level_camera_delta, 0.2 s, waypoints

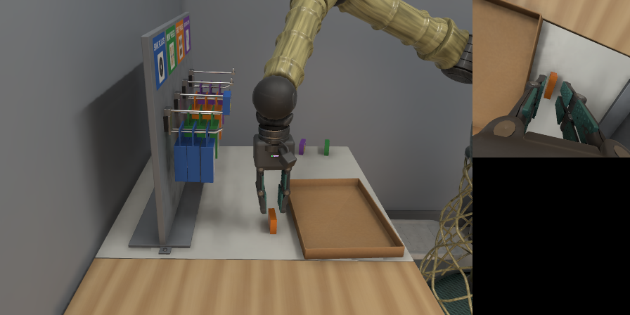R 75 452 838, 0 100 1, -100 0 -4, 29. Camera 522, 0 38 92, 100 1 0

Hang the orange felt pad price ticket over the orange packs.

R500519501500500500500
